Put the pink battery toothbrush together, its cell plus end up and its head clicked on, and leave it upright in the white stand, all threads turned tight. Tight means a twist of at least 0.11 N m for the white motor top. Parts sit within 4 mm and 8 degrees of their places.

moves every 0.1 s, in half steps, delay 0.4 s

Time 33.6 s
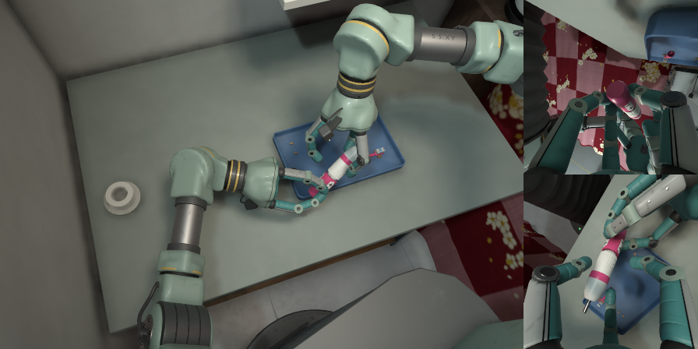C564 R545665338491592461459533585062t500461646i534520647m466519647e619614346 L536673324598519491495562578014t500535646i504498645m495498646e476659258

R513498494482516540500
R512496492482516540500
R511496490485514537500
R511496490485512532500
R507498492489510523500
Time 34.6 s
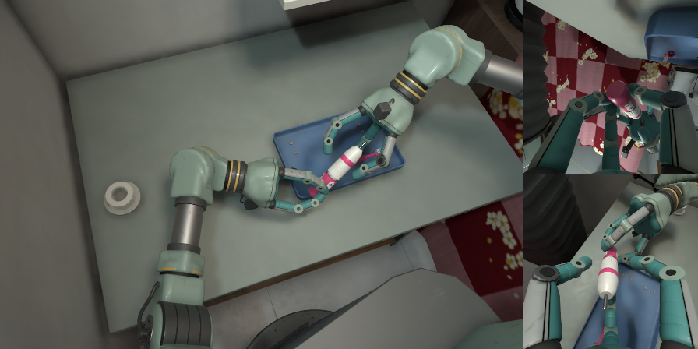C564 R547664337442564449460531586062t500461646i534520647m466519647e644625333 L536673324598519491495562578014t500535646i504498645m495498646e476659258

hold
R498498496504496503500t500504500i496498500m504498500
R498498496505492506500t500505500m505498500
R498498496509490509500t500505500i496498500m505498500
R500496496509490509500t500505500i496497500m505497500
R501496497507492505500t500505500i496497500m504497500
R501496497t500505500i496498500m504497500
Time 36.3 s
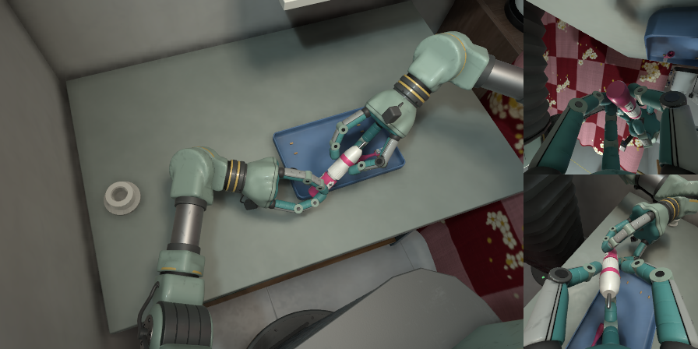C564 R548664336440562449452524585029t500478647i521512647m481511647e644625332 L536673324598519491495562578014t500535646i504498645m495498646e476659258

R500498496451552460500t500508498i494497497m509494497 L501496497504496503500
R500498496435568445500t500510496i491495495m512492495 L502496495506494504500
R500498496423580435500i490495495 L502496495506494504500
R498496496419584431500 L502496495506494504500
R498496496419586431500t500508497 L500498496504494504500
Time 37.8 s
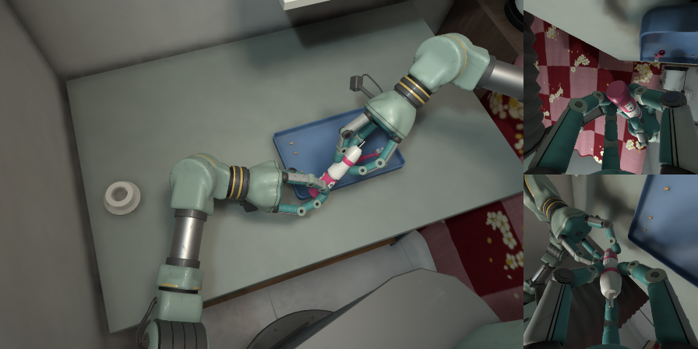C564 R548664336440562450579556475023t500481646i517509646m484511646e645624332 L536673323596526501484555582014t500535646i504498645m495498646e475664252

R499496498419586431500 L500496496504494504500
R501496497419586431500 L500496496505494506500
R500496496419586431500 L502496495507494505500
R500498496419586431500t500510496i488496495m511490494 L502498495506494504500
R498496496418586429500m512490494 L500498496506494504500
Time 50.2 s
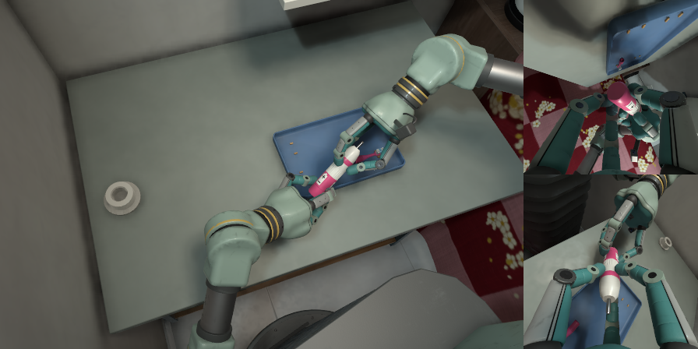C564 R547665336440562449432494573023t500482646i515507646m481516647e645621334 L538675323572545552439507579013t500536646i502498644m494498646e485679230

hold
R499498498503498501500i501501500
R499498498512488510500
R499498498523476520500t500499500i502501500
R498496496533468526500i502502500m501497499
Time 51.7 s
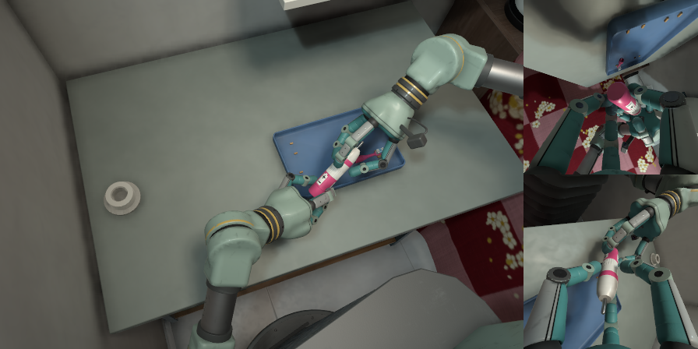C564 R547665336440562449421468553034t500476646i522512647m478513647e644621334 L538675323572545552439507579013t500536646i502498644m494498646e485679230

Rt500499500i496498500
Ri496497500
Ri496497500
Ri495497500
Rt500504499i496498498m505497498
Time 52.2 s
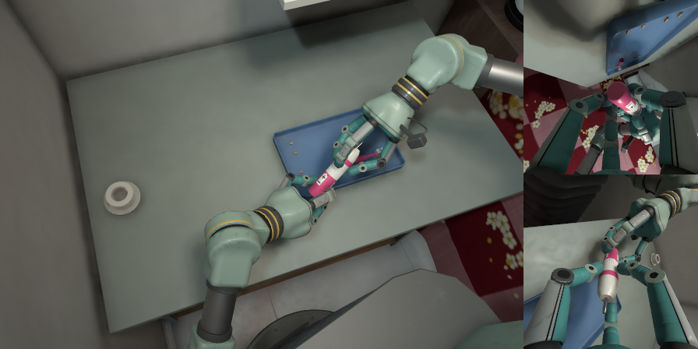C564 R547665336440562449421468553027t500478647i515509647m478513647e644621334 L538675323572545552439507579014t500536646i502498644m494498646e485679230

Rt500508497i493496496m510494496
Rt500511495i490494493m515492493
Rm514492494
Rt500507497i493496496m510493496
hold
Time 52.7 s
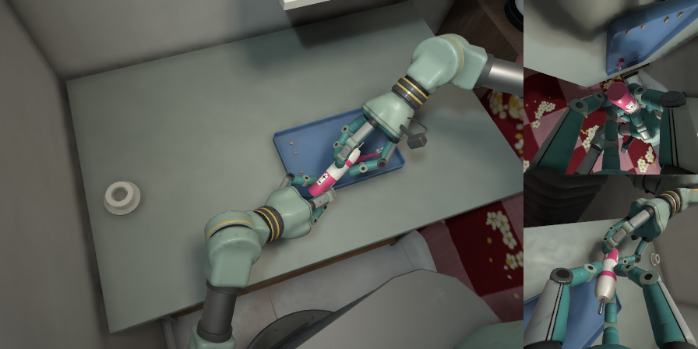C564 R547665336440562449421468553023t500479647i512507646m479512647e644621334 L538675323572545552439507579013t500536646i502498644m494498646e485679230

R501496497494506496500
R501496497484518486500
R501496497472530476500
R501496497465536470500
R501498497470532475500
R501498497480520483500t500508497i491498496m508489495
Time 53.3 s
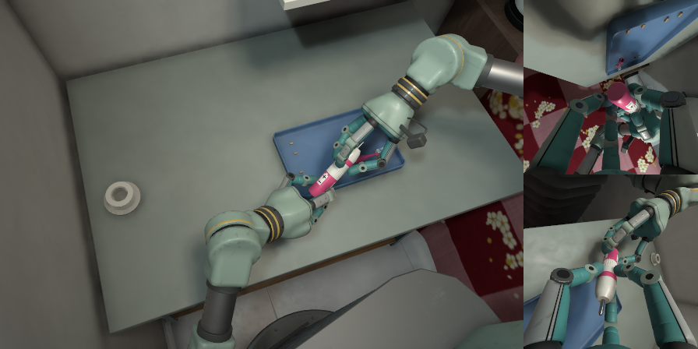C564 R547665336440562449422471556023t500479646i511507646m479513647e644621334 L538675323572545552439507579013t500536646i502498644m494498646e485679230

Ri490499495m509487494
R500496496t500509496i488499494m510485493
Rt500510496m510484493
hold
Rt500507497i492499496m509491495
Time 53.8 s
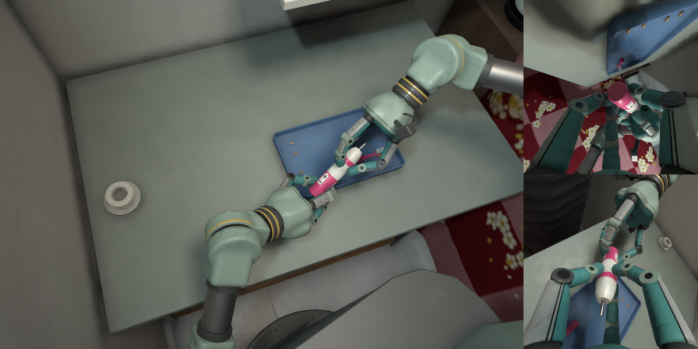C564 R547665336440562449432494573021t500480646i511504645m481515646e644621334 L538675323572545552439507579014t500536646i502498644m493498646e485679230

Rt500502499i497500499m503496499
Rt500499500i501500500m499500500
Rt500497500i502501500m498500500
Rt500496500i503502500m497500500
Rt500496500i504502500m497500500
Rt500498500i503502500
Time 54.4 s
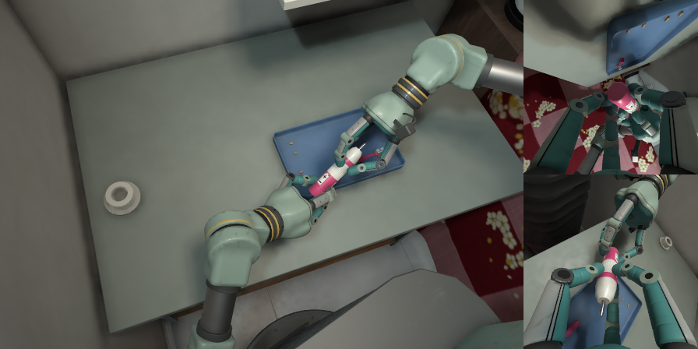C564 R547665336440562449432494573024t500480646i512504646m480517647e644621334 L538675323572546552439507579014t500536646i502498644m493498646e484679230

Rm498500499 Lt500473489
hold
hold
Ri505504500m500499500
R499498498504496504500t500499501i506505501m502497501
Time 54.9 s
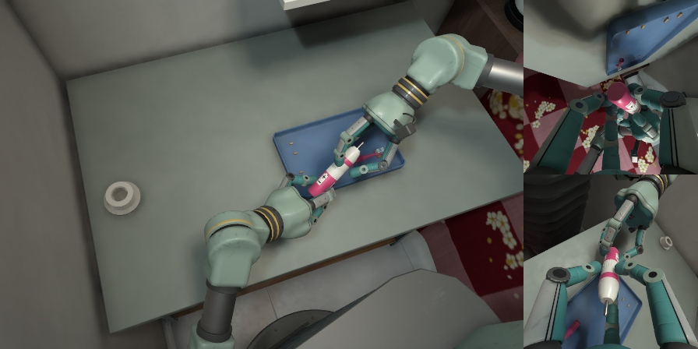C564 R547665336441562449432494573031t500476646i516506645m477517647e644621334 L538675323572546552439507579014t500536646i502498644m494498646e485679230

R499498498510492511500i505505501m502496500
R502498499516486519500i503503501
R502498499519480524500t500499500m501498500
R504498498522478527500
R504500498523476529500
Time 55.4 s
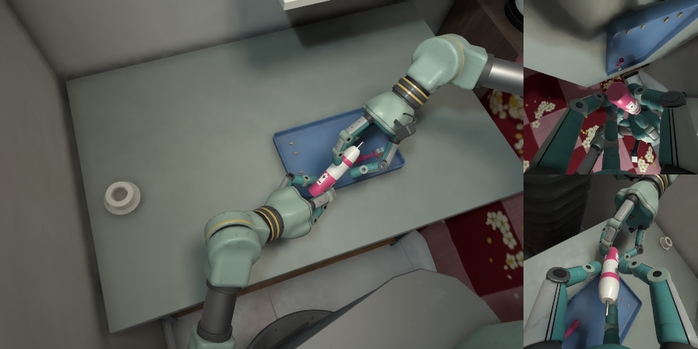C564 R547665336440562449430490571035t500475647i521511646m477515647e645621334 L538675323572545552438507579013t500535646i502497644m495498646e485679230

R504500498524476530500
R502500499524476530500
R502500499524476530500
R502500499523476529500
R504500500523476529500
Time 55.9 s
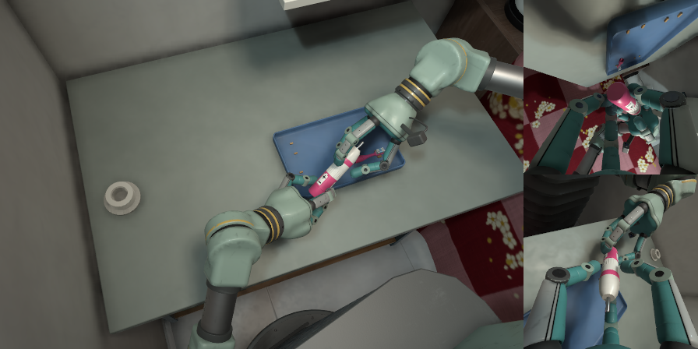C564 R548665336436557449424465556035t500474647i522512646m478513647e646622332 L538675323572545552439507579013t500535646i502498644m494498646e485679230

R504500500523476529500
R504498498524476530500
R502500499523476529500
R502498499521478525500
R502498499516484519500
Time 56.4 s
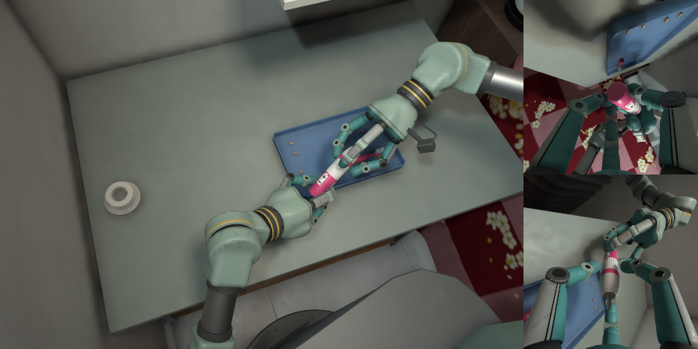C564 R548666337434553447426444537035t500474647i522512646m478513647e647624331 L538675323572545552438507579013t500535646i502497644m495498646e485679230

R501498497511490513500
hold
hold
hold
Rt500505500i497499500m504497500
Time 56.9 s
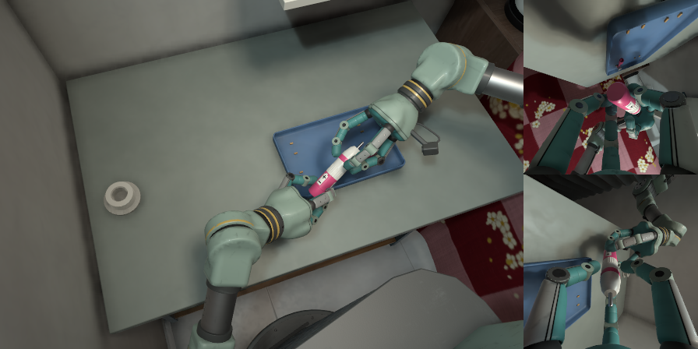C564 R549666337432549445433428518035t500474647i522512646m478513647e646626331 L538675323572546552438507579013t500535646i502497644m494498646e485679230

Ri496498500
Rt500505500i496498500m504497500
Rt500505500i496498500m499500500
Rt500505500i496498500
Rt500500499i496498500m499500499
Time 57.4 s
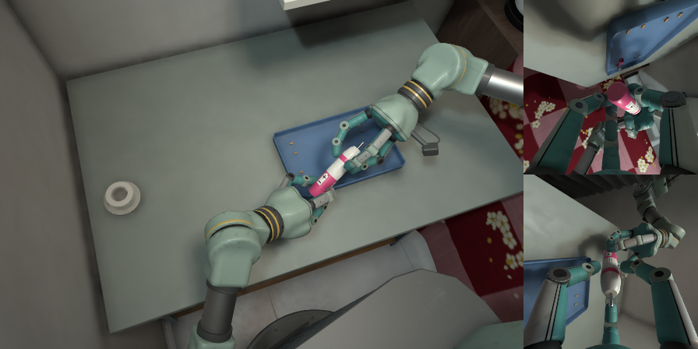C564 R549666337432548444434427517029t500478647i519511646m480512647e646626331 L538675323572546552439507579014t500535646i502498644m494498646e485679230

Rt500503499i497498499m506496498
Rt500507497i493495496m512493495
Rt500509497i492495495m513493495
hold
hold
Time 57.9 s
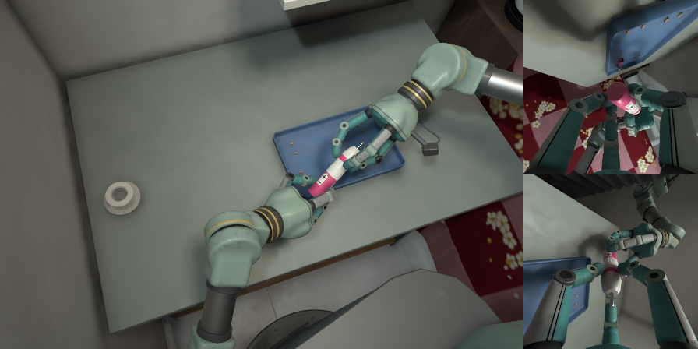C564 R549666337432548444434427517026t500480647i516510647m479512647e646626331 L538675323572546552439507579014t500535646i502497644m494498646e485679230

hold
R499498498499502498500
R499498498491508491500
R499498498477516480500
R501496497461528466500
R500496496446538455500
R500496496438544448500i490497496m508492496
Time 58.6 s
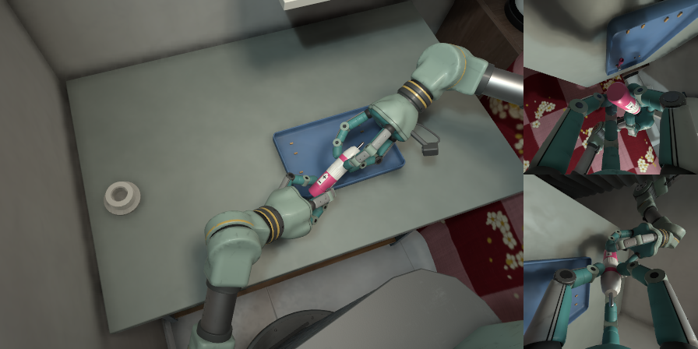C564 R549666337432549445432429520024t500482647i516509646m481512647e646626331 L538675323572545552438507579013t500535646i502497644m494498646e485679230

R498496496436546447500t500508496i486498494m507489495
R499496498444540454500t500510496i485499494m507486495
R499496498455532464500t500511495i486501495m509483493
R501498497473520478500m508482493
Ri487503496m508481493
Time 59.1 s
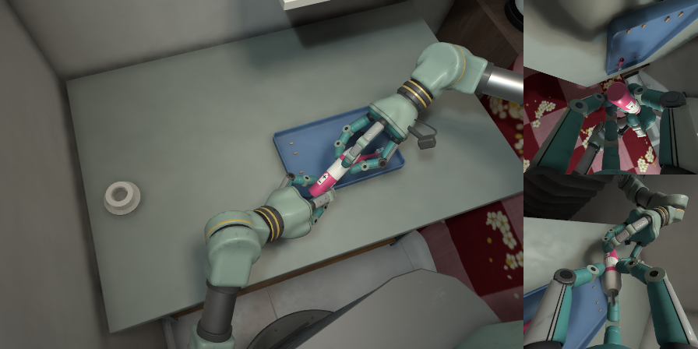C564 R549666337433549444426464557023t500482647i516505645m484516646e646625331 L538675323572545552439507579013t500535646i501497644m494498646e485679230

Ri487504496m507480493
hold
Ri487506496m507479493
Li476516477
Rt500513494i485506495m509477491 Lt500486496i487509490m517509489
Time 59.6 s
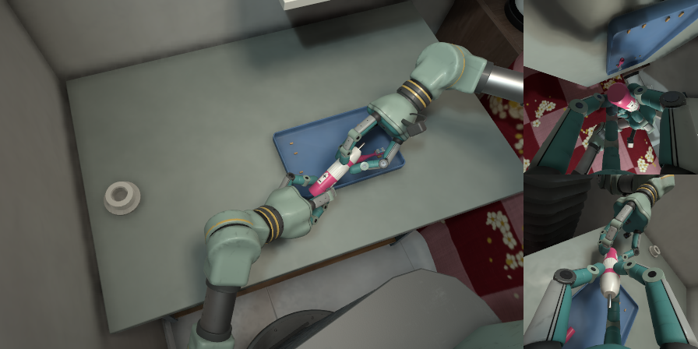C564 R549666337433549444431488572022t500482646i515504645m484516646e646624332 L538675323572545552439507579014t500536646i501497643m494498646e484679230

Lt500501500i500501500m500500501
Ri484506494 Lt500501500i501499500m499499500
Rm511477490 Lt500502499i503499500m498499499
Rt500509496i497499499m513487494 L501498497t500503500i503499500m498499499
Ri504496501m517492494 Lt500507500i512494501m491494499
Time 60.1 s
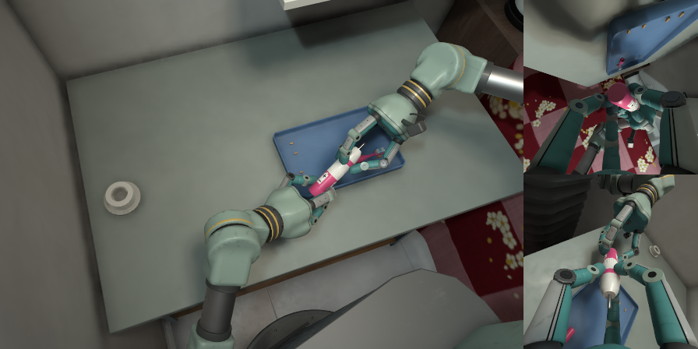C564 R549666337433549444431488572021t500482646i514506645m482515647e646624332 L538675323572545552439507579016t500537647i501497643m493498646e484679230

Rm518493493 Lt500515500i529485502m478485500
Ri502496500m519490491 Lt500517500i540480501m473482500
Lt500511500i531485500
Lt500502500i514493500m488492500
Lt500496500i501499501
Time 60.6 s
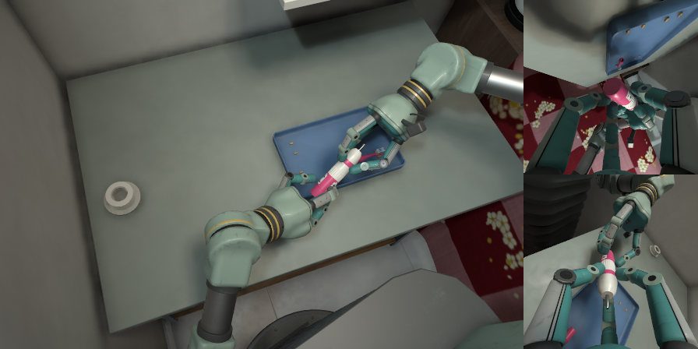C564 R549666337433549444432489572023t500482647i511511645m478512647e646624332 L538675323572545552439507579049t500549646i520487645m478489647e485679230

Lt500494500
Rt499511495 Lt500494500i498501501
Lt500494500
Lt500495500
hold
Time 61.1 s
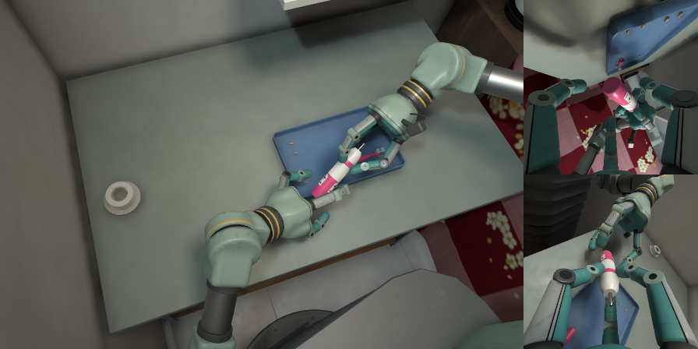C564 R549666337433549444432489572023t500481647i512510645m479512647e646624332 L538675323572545552438507579078t500551646i539477646m461478647e485679230

Rt499511495i499498500 Lt500498500
hold
L497496495
R502494499 L495494494
R504492500 L488490488
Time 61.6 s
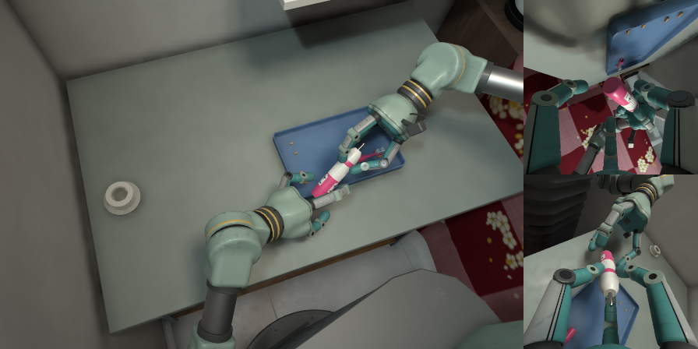C564 R549666337433549444432489572023t500481647i512510645m479512647e646624332 L538675323572545552438507579074t500546646i539477647m461478647e485679230

R509490505t499511495i499498499m514486493 L478484482
R510488506503498501500 L471480478
R512486505507492501500 L468478476499498498500
R511486504513484503500 L472480480497496499500
R509486500520476504500 L479486484495496498500
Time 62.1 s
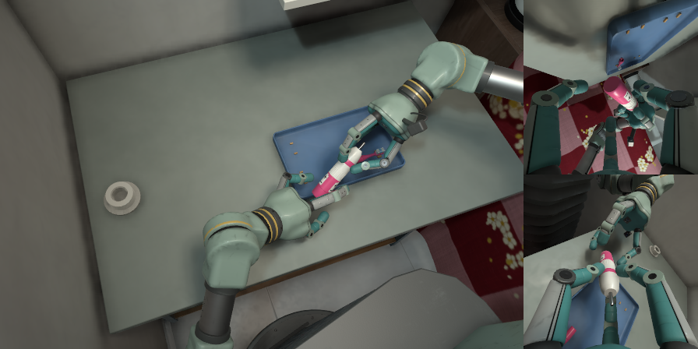C564 R550665338433549444432489572023t500481647i513509645m479512647e646624332 L536673322572545553438507579074t500545646i539477647m461478647e483679229

R508486498525470505500 L486490489495494498500
R507484496528464506500t499512494i497497498m515485491 L490494494494492496500e501500497
R504484496529462508500t499514493i496496498m516484490 L493494495494492496500e505502497
R502484495529462508500t499515493i494495497m518483489 L493496495492492497500
R497486495529462510500t499514493i495496497m517484489 L493496495492492497500
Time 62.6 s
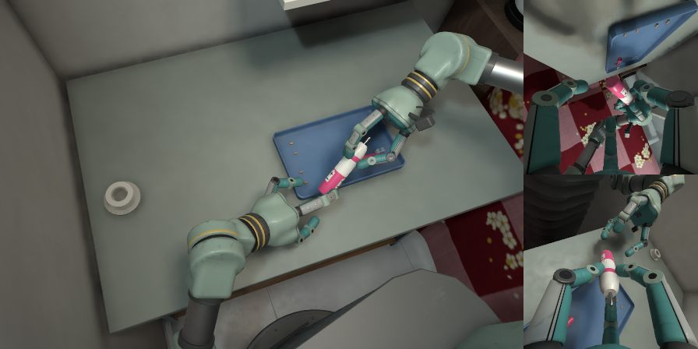C564 R552664339438553442424481562023t500481647i513509645m479512647e645622333 L531671319571546553437509577074t500545646i539477647m461478647e477678227

R496486496529462510500t499514493 L493496495492492497500
R492484497529462510500t499514493i496496498m517484490 L493496495494490496500
R490484498529462510500 L492496497494490496500
R486484498528462511500 L492496497494490496500
R484484499528462511500 L492496497494492496500
